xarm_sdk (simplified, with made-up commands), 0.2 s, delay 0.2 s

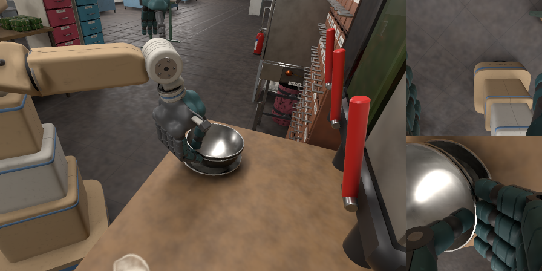R 545 -471 89, 31 8 -95, -92 -22 -32, 0, tips 0 -14 180, 43 11 183, 14 11 183, -14 11 183, -43 11 183. L 653 241 225, 0 0 -100, 0 -100 0, 156, tips 0 97 180, 43 -93 183, 14 -93 183, -14 -93 183, -43 -93 183. Camera 331 -955 497, 37 73 -57, 91 -42 6
right.set_servo_cartesian([544.5, -471.5, 89.4, -161.3, 0.3, -76.5])
right.set_gripper_position(0)
right.move_thumb(0.0, -13.8, 180.3)
right.move_index(42.7, 11.2, 183.2)
right.move_middle(14.2, 11.2, 183.2)
right.move_ring(-14.2, 11.2, 183.2)
right.move_little(-42.7, 11.2, 183.2)
left.set_servo_cartesian([652.9, 241.3, 224.9, -179.9, 0.1, 0.0])
left.set_gripper_position(850)
left.move_thumb(0.0, 96.6, 180.2)
left.move_index(42.7, -93.4, 183.4)
left.move_middle(14.2, -93.4, 183.4)
left.move_ring(-14.2, -93.4, 183.4)
left.move_little(-42.7, -93.4, 183.4)

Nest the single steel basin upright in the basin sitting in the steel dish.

right.set_servo_cartesian([544.2, -471.4, 89.2, -161.3, 0.3, -76.5])
right.set_gripper_position(204)
right.move_thumb(0.0, -36.6, 179.7)
right.move_index(42.7, 30.3, 183.2)
right.move_middle(14.2, 30.3, 183.2)
right.move_ring(-14.2, 30.3, 183.2)
right.move_little(-42.7, 30.3, 183.2)
left.set_servo_cartesian([653.1, 241.2, 224.9, -179.9, 0.1, 0.0])
